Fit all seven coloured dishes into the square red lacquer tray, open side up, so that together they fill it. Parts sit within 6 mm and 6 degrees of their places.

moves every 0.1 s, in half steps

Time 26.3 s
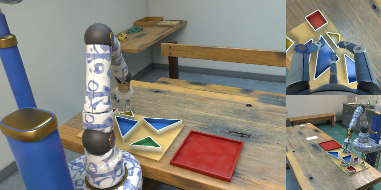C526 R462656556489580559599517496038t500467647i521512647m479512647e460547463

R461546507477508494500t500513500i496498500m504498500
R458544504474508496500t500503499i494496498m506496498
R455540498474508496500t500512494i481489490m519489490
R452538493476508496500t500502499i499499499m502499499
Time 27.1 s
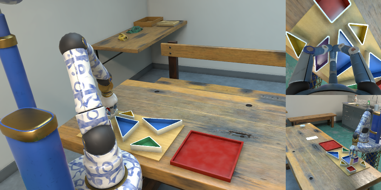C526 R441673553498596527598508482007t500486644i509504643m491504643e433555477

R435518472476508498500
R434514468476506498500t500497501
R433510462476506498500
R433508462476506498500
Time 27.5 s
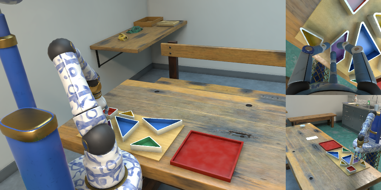C526 R427675545500599510597503476022t500481647i517509647m483509647e422559478

R442504466480506499500
R455502471484504500500
R472500481489502502500
R486500490
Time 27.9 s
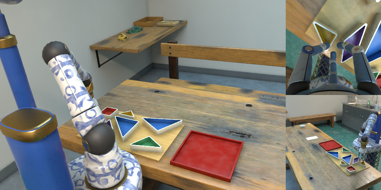C526 R419676540500600501596500473022t500481647i517510647m483509647e417561477

R495500497
hold
hold
hold
R502516500498500500500
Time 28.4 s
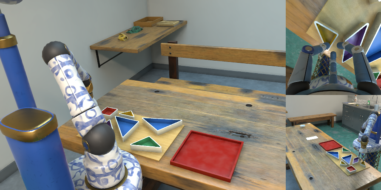C526 R419676540500600500596500473022t500481647i517509647m483509647e417561477

R504534499
R502538500
R502532500t500503500i497499500m503499500
R500524500t500505500i495498500m504498500
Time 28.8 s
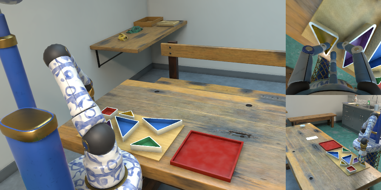C526 R419683540500600499596500473020t500482647i516509647m484509647e416565481

R500518500t500505500i495497500m505497500
R500510500t500505500i495497500m505497500
R500504498t500505500i495497500m505497500
Rt500505500i495497500m505497500
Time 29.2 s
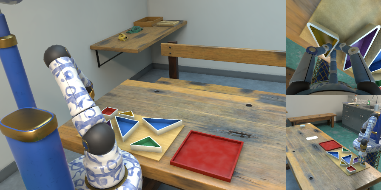C526 R419685540500600499596500474008t500488647i510506647m490506647e415566482

R500500500t500500499i495497500m505497500
Rt500499499i499499499m505497499
Rt500507497i492495495m508495495
Rt500521489i478487483m521487483
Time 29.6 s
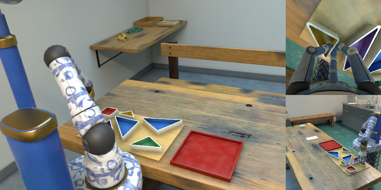C526 R419686540500600499596500474002t500488646i507505646m494504647e415566482

Rt500531480i467480469m531481469
Rt500532476i465479464m534479464
Rt500531477
Rt500530478i466479464m534479464
Rt500530478
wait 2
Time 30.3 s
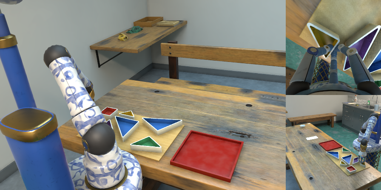C526 R419686540500600499596500473000t500491646i505505645m495505645e415566482

R502484499
R507466497500498500500
R523446489500492500500
R544438480500482500500
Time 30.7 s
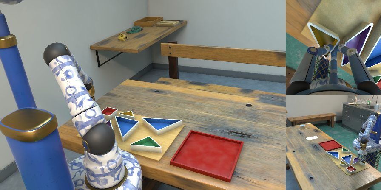C526 R421679539500600500597500476000t500491646i505505645m495504645e417562479

R578446467500468500500e549454464
R605464455498458500500
R621480448498450500500
R628488444500448500500
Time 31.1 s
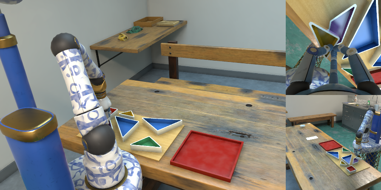C526 R440671530500600500600500503000t500491646i505505645m495504645e430553472

R631494442500446500500
R631496442500446498500
R633496443499446498500
R631496442499448498500
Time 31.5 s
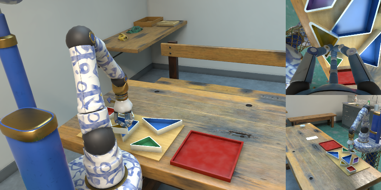C526 R467670518500600501591500541000t500491646i505505645m495504645e445548467

R631498442498448500500
R630500444500446500500
R631502442500446498500
R631502442499446498500
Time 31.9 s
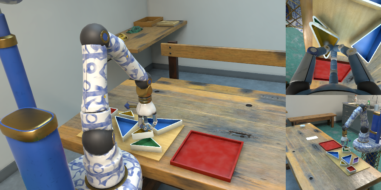C526 R494670506499600501569500572000t500491646i505504645m495504645e458547465

R631502442499446498500
R633502443499448498500e561516512
R633504443500446498500e567520512
R631506442498446500500
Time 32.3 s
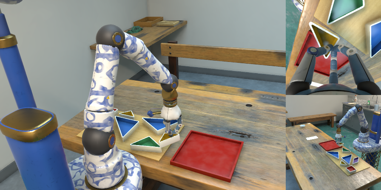C526 R517670496499600500541500591000t500491646i505504645m495504645e471550466

R631506442498448500500
R631506442499448498500
R628508444500448498500
R622508446500450498500
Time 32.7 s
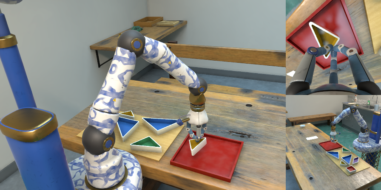C526 R543672484498600500504500600000t500491646i505504645m495504645e488557465

R603508454500458498500
R578506465500468498500
R550504479499480498500
R525502491499490498500
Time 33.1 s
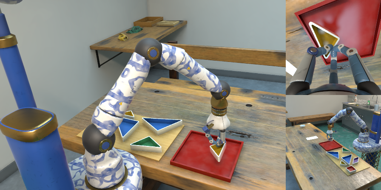C526 R563673475498600500477500597000t500491646i505504645m495504645e500563462

R509500498
hold
hold
R500498502500500500500
hold
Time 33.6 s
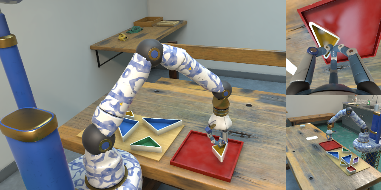C526 R565673474499600499474500597000t500491646i505504645m495504645e500564462

hold
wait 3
R511502480499500506500
R521504464497500512500
R525510456496500516500
